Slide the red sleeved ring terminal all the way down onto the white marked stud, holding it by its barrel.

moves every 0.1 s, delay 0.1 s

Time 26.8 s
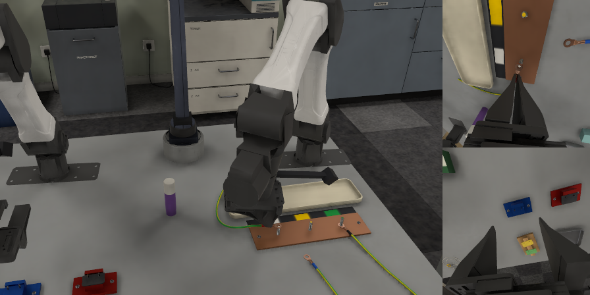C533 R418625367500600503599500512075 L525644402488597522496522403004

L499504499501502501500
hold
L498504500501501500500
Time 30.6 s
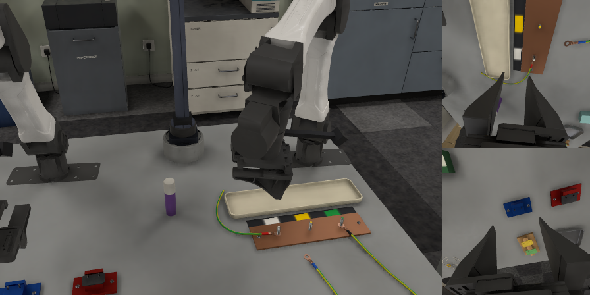C533 R418625367500600503599500512075 L529628409489597521495520402040

hold
hold
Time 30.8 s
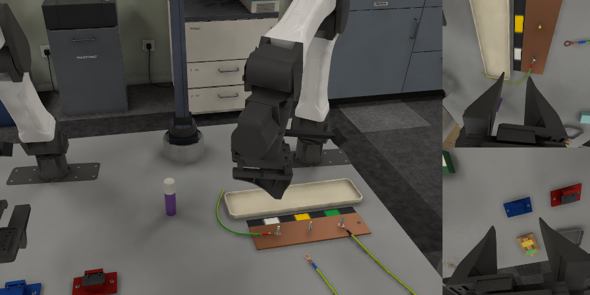C533 R418625367500600503599500512075 L529628409489597521495520402040

done
